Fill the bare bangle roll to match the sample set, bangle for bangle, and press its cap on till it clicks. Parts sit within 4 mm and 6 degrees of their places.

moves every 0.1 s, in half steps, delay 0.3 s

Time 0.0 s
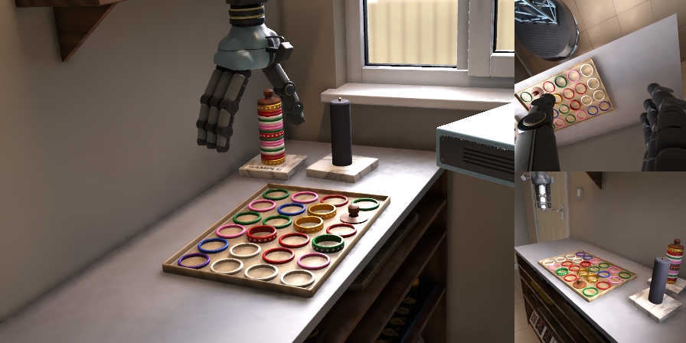C519 R494588550500600500420500440152t500408676i530590678m500590678r470590678e589463587

hold
Ri500503499r500503499
Ri500513494r500513494
Ri500520490r500520490
Ri500528482r500528482
Ri500522485r500522485
Ri500515489r500515489
Ri500508494r500508494
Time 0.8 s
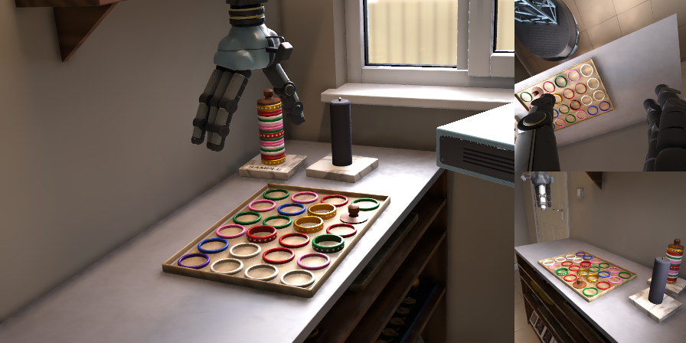C519 R494589550500600500420500440152t500408676i530609669m500590678r470609669e589463587

hold
hold
R505506512t500504500m500497500
R512516529500502500500t500507500m500493500
R520528552500504500500t500510500m500490500
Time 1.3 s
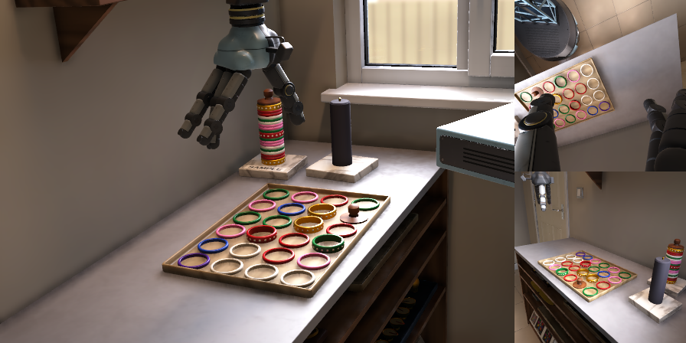C519 R494589550500600500420500440152t500407676i530624657m500590678r470624657e589463587

R526542571500504500500t500511500m500489500
R529552581500504500500t500510499m500490499
R529556583500504500500t500508499m500490499
R529556581500506500500t500506499m500490499
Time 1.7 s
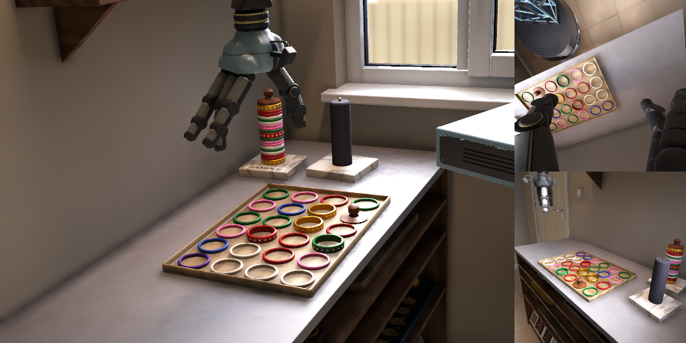C519 R496592556500600500419500441146t500414676i530623658m500583679r470623658e590463589

R529558579502506500500t500506500m500489500
R527560579502504500500t500507500m500489500
R527560577500504500500t500508500m500488500
R527560579500504500500t500508500m500488500
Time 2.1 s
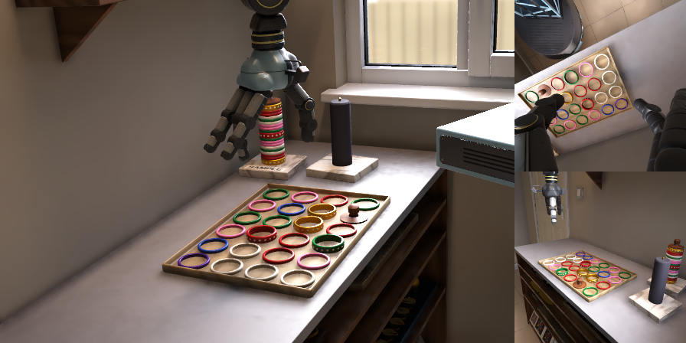C519 R503604574500600499417500444122t500425676i530623658m500570678r470623658e591462594

R529562577502504500500t500509500m500488500
R529562577502504500500t500509500m500494500
R527562577500506500500t500509500m500495500
R527562577t500509500
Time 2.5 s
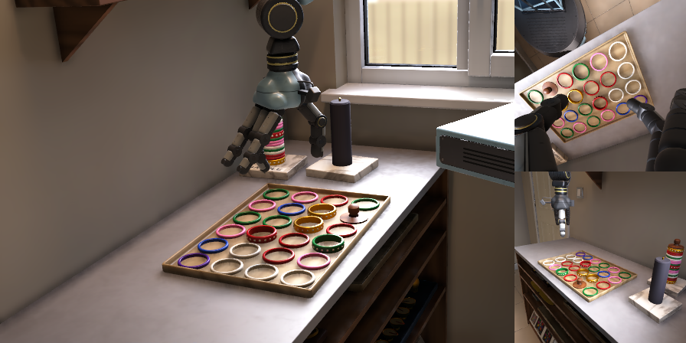C519 R510619593500600500415500447098t500433676i530623658m500555678r470623658e587465602

R527562577500504500500t500509500
R527562577502506502500t500498500
R527562577502506502500t500501500i500500499m500493500r500500499
R527560577t500501500i500501499m500499500r500501499
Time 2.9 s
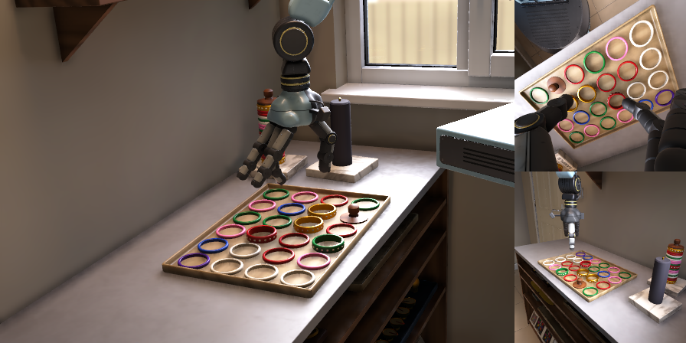C519 R515632608500600499414500449084t500441676i530623658m500549678r470623658e583468608

R527560579500504500500t500504500i500502498r500502498
R526554573500504500500t500505500
R523544564502504500500t500505500
R518532550t500502500i500503497m500498500r500503497
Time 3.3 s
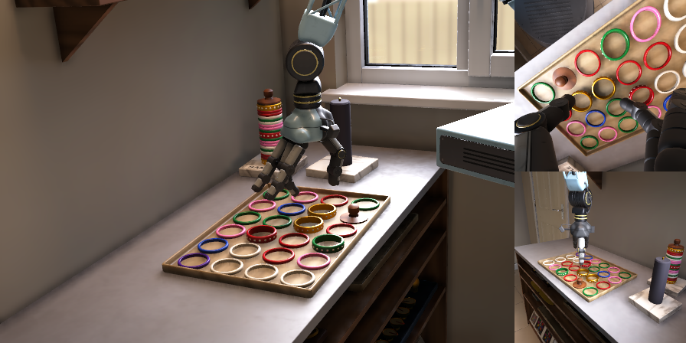C519 R521645625500600500412500452078t500444676i530621660m500545678r470621660e576474618

R513520533502502500500t500505499i500500499m500491499r500501499
R508510519t500502500i500504496m500501501r500504496
Ri500503497
Ri500503497
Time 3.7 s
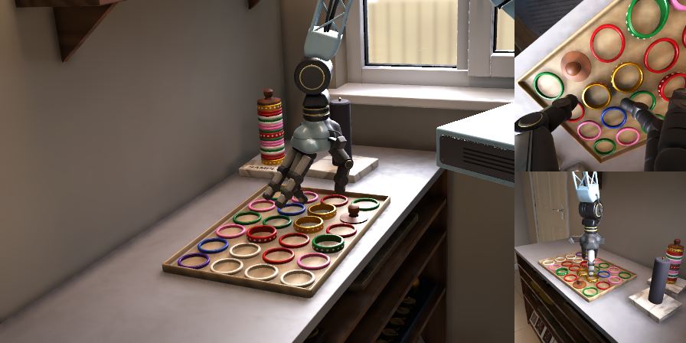C519 R526656639500600500411500455074t500448676i530621660m500546678r470621660e572481629

Ri500503497m500502500
Ri500503497r500503497
Ri500507494
Ri500507494
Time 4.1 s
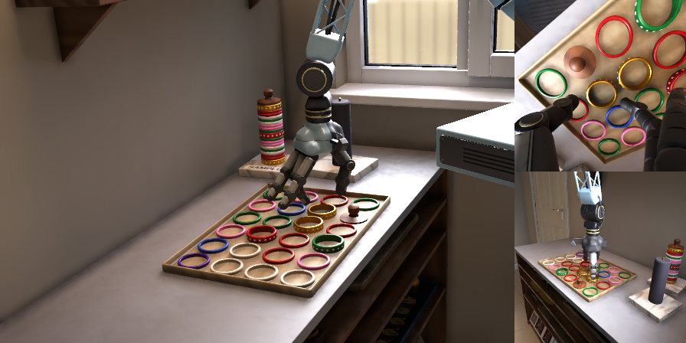C519 R527657641500600500411500455073t500450676i530619662m500547679r470621660e572481630

hold
Rr500503497
hold
hold
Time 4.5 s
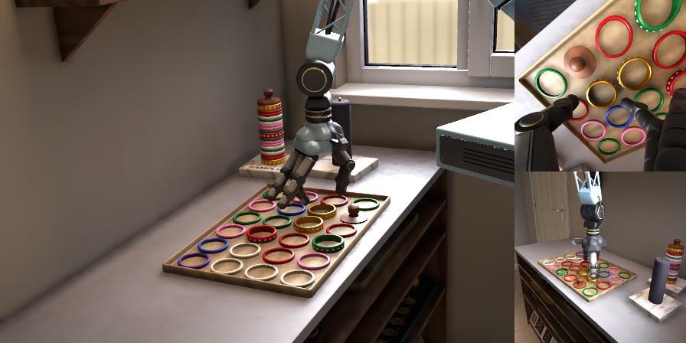C519 R527657641500600500411500455073t500450676i530624658m500547678r470620661e572481630

R498512502r500503497
R492532501r500503497
R492540499r500506494
R496532500r500507494
R500522500500500502500
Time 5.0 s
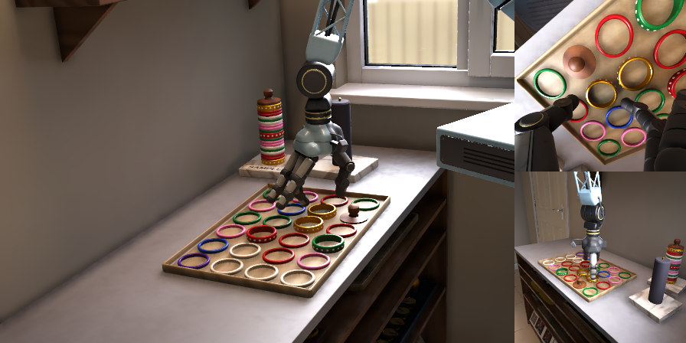C519 R526660641500600500411500455073t500450676i530625657m500547678r470618663e569483630

R502518500r500503497
R500514500r500503497
Rm500501500
Rt500502498m500498497
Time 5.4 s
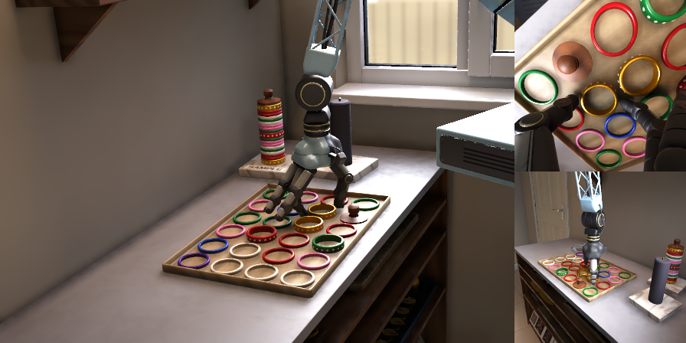C519 R526666641500600500411500455073t500450676i530625657m500547678r470623659e565487631

Rt500505494m500495493
Rm500494492
Rt500506493m500495493
Rt500503498m500499501
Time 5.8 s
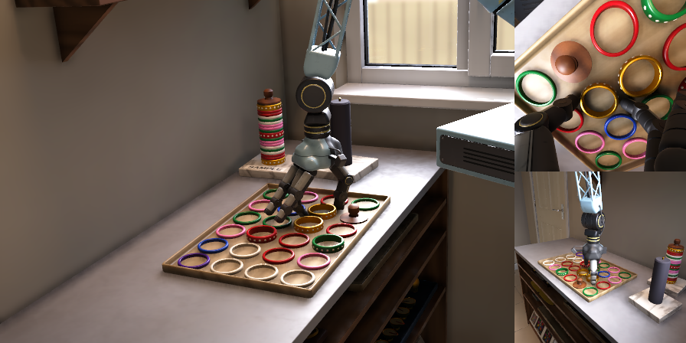C519 R526666641500600500411500455069t500451674i530625657m500544675r470621660e564488632

Rt500504501i500498502m500495502r500501499
Ri500493506m500493502r500497502
Rt500504500i500491508m500491498r500494505
R502496500i500491507r500494504
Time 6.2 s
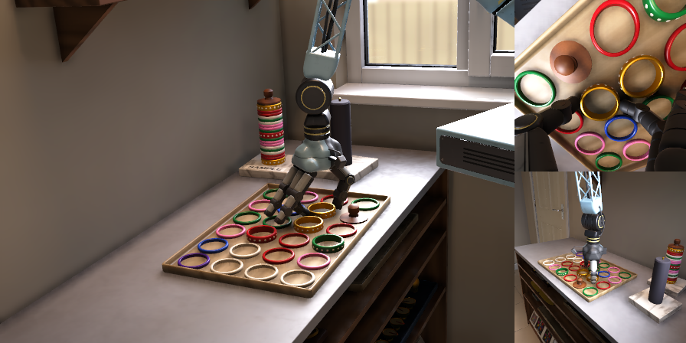C519 R525667641500600500411500455064t500455670i530625657m500543672r470621660e564488632

R502492500t500505498i500493506r500497502
R500490500m500494498r500498501
R500484500i500499501r500501499
R500478500
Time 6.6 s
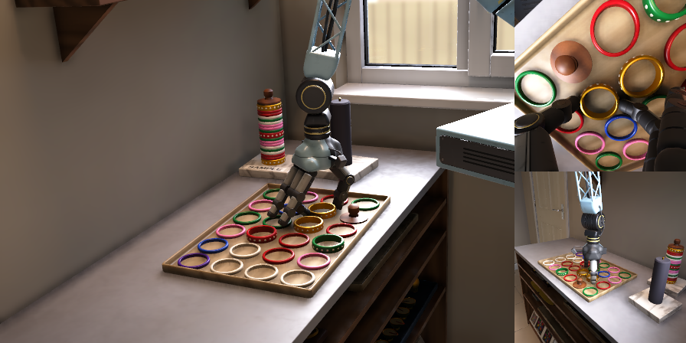C519 R526666641500600500411500455063t500454671i530614666m500541672r470612667e564488632

R500476500
R502480500
R500488500
R500496500
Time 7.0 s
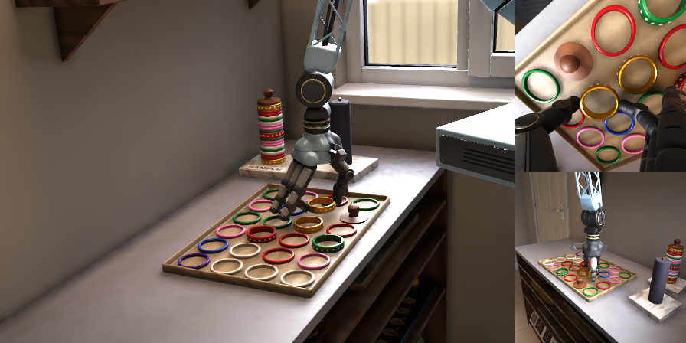C519 R525662641499600500411500455063t500455670i530612668m500542671r470607671e567485631

hold
hold
R502476504500498500500
R503452510500496500500
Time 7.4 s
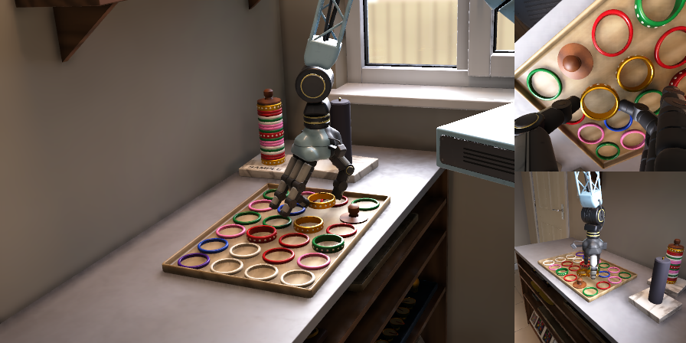C519 R525660641500600500411500455063t500455670i530611669m500542671r470607671e569483631

R508426525500492500500
R512414541500490500500
R515412558498488500500e578456509
R518418568498488498500e573464510
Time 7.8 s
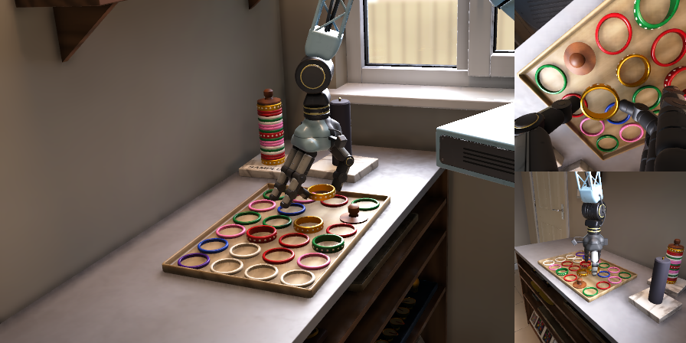C519 R526653642500600500412500453063t500455670i530611669m500542671r470607671e573480630

R519428576500488498500
R523434582500488498500
R525438586498488500500
R524444590500488500500
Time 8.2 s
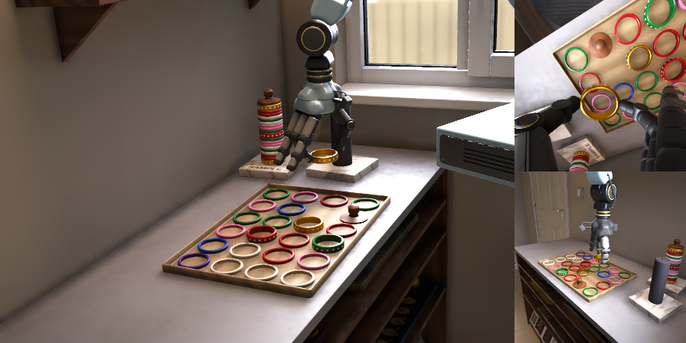C519 R529635655500600500416500445063t500455670i530611669m500542671r470607671e590471632

R524452594500488498500
R524460596500488498500
R526466599500488500500
R528472599500488500500
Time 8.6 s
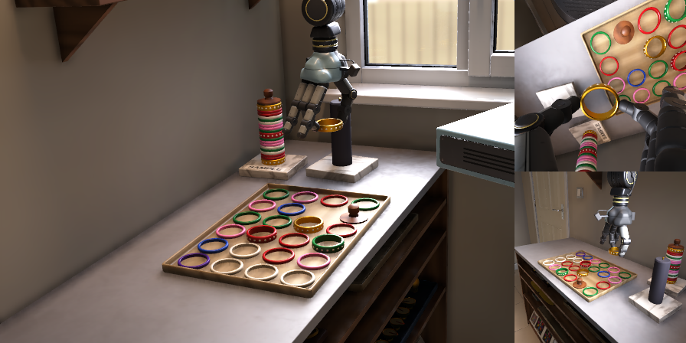C519 R535622675499600500422500437063t500455670i530611669m500542671r470607671e602467635

R527478601500488500500
R525486603502488500500
R522494592502490500500
R520500574500492498500
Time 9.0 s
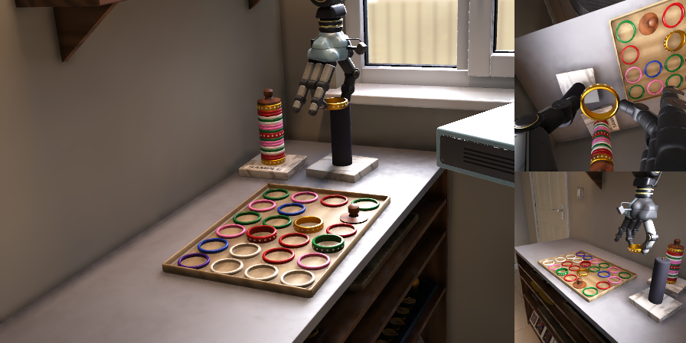C519 R540615696500600499428499430063t500455670i530611669m500542671r470607671e609468642

R513502553502494498500
R509504535502496500500
R505502516
hold
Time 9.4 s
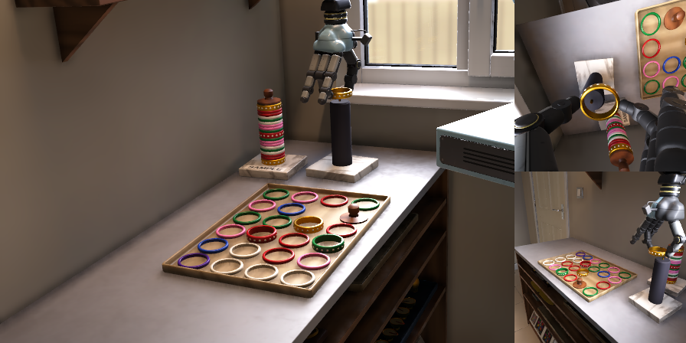C519 R545614715500600499434499425063t500455670i530611669m500542671r470607671e611472652

hold
hold
hold
hold
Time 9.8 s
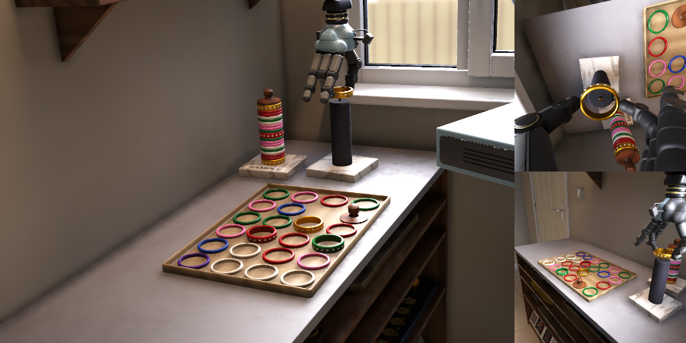C519 R546614718500600500435500424063t500455670i530611669m500542671r470607671e612473654

hold
R498512500
R496524502
R498532502504500502500
R500536500507500507500
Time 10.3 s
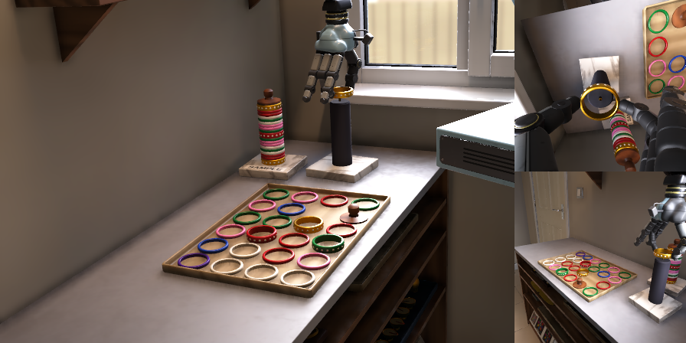C519 R546614718500600500435500424063t500455670i530611669m500542671r470607671e612473654

R502542496515500517500
R504550496522500526500
R506552497525500530500
R504552496525498530500
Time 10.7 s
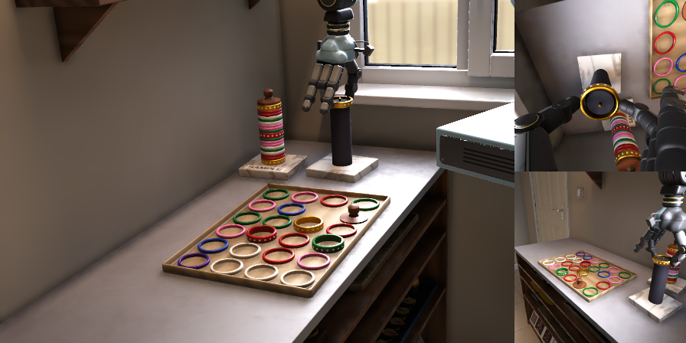C519 R545624718494600505435500424063t500455670i530611669m500542671r470607671e611475656

R502554496525498530500
R502554496525500530500
R503552494525500530500
R502552496526500528500
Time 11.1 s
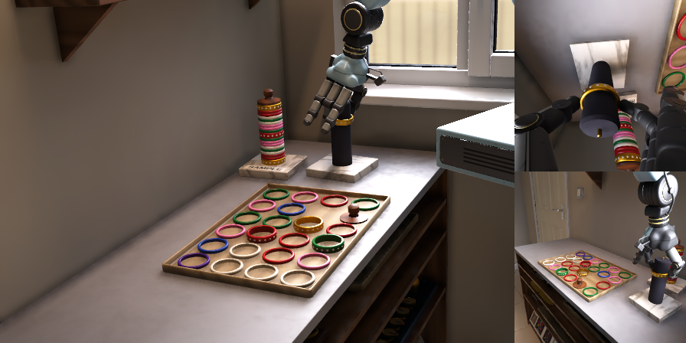C519 R545634718476595521435500424063t500455670i530611669m500542671r470607671e613474656

R504564498524500526500e473552558
R504576498522500526500e475576582
R504578498518500522500e461584577
R500564496511498513500e461568553
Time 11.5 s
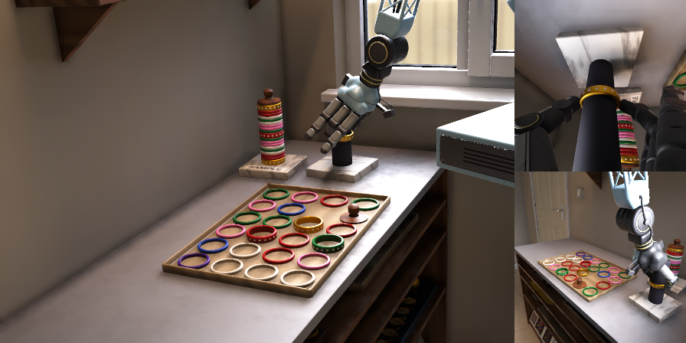C519 R545647718455580539435500424062t500455670i530611669m500541671r470607671e606482664

R500546498t500503500i500500499m500495499r500503498e473546532
R502522500502500500500t500501500m500499500r500501500e489522513
R500502500t500500501i500501500m500500501e498504502
R500494498t500499502i500503498m500501502
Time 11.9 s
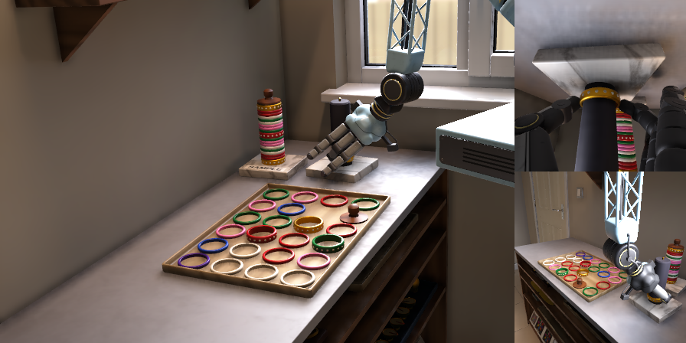C519 R546660717447572545435499424063t500455670i530611669m500541671r470607671e601494675

R500494500m500501502r500499500
Rt500499503m500501503r500498502
R500498500t500496505m500503506r500497502
Rt500497504i500507495m500504505r500507495
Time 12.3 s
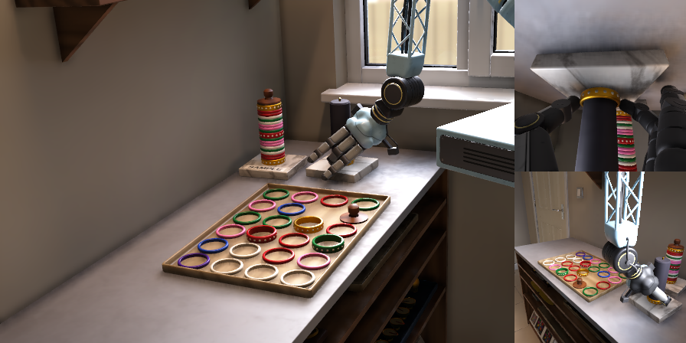C519 R546661717447572545435500424066t500454672i530609669m500543672r470607671e599496677

Rt500498502i500510492r500514490
R504498496498500500500r500516488
R513490487494498497500i500505495r500513490
R522482474486498495500t500502498i500509493m500497497r500508493
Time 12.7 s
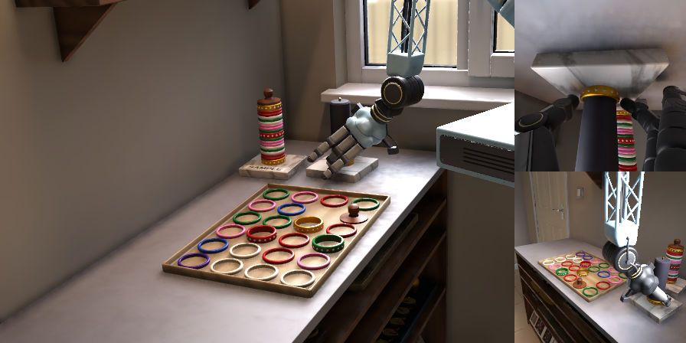C519 R546660718447572545435500424073t500450676i530613667m500547678r470608670e599496676

R530478456477498492500t500505494m500495494
R531476442469500489500t500505494m500495493
R524476432465502485500t500505493m500496493
R513478425465502483500t500504495m500499499
